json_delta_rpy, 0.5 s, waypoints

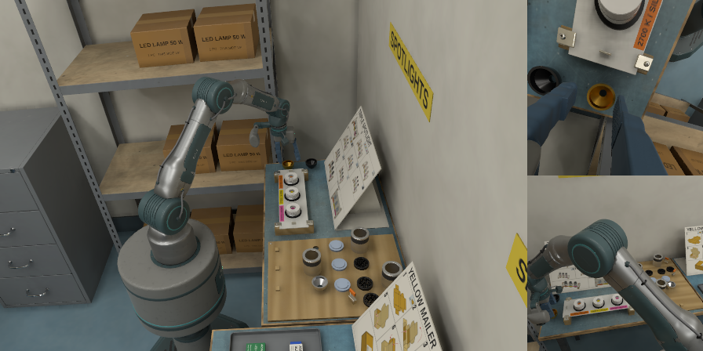R 439 462 48, -1 -1 -100, -100 6 1, 58. Base. Camera 389 -1159 1183, -2 80 -60, 99 -5 -10

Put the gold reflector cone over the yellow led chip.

{"arm": {"position": {"x": -1.5, "y": 2.7, "z": -26.4}}, "base": {"forward": 0.0, "left": -0.2, "turn_left": 0.0}}
